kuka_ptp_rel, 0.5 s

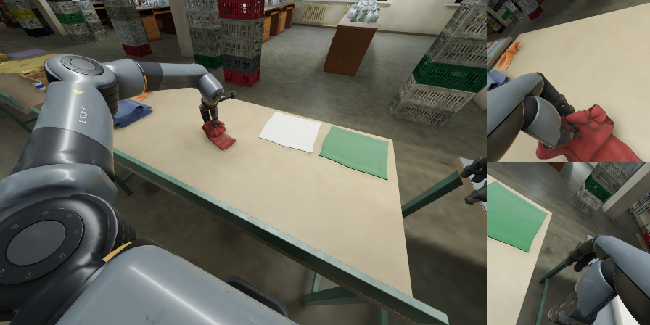R joints 108 108 -102 111 -98 62 -133, 529 -365 1000, 0 0 -100, 94 -33 0, 70, tips 17 4 123, 27 90 125, 6 90 124, -16 90 121. L joints 90 71 -105 66 -100 60 -106, 668 435 862, -3 -5 -100, -58 -81 6, 6, tips 16 -30 124, 24 -52 125, 6 -53 127, -13 -49 122. Torso joints 561. Base. Head 24 48. Camera 122 32 1314, 61 27 -74, 41 -91 0

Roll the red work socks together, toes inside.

R: GRIP(70.0)
L: PTP_REL {A1 -1.59, A2 -5.28, A3 0.13, A4 -8.35, A5 -5.81, A6 -8.03, A7 -4.10}
L: GRIP(0.0)
